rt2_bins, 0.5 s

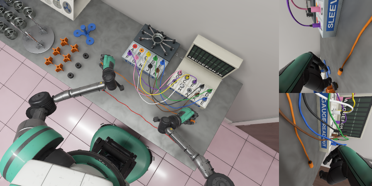R 494 -261 879, 12 -78 -61, 99 15 0, 9, tips 15 30 125, 15 64 125, 6 43 74, -10 40 66, -21 39 60. L 501 343 879, -4 78 -62, -100 -6 -1, 9, tips 15 -30 124, 15 -64 126, 6 -44 74, -10 -40 66, -22 -39 60. Base. Camera 274 -58 1877, 18 12 -98, 54 -84 0

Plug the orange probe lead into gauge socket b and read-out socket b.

0 128 129 106 128 128 128 232 128 128 128 128 128 128 128 128 128 128 128 128 128 128 128 128 127 106 128 130 119 232 128 128 128 128 128 128 128 128 128 128 128 128 128 128 128 128 128 128
